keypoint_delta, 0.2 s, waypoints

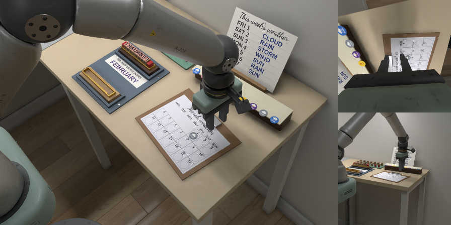R 58 703 515, 0 100 0, -81 0 -59, 31. Camera 1548, -7 79 61, 100 9 0

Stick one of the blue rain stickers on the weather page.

R552490503499499503502499498
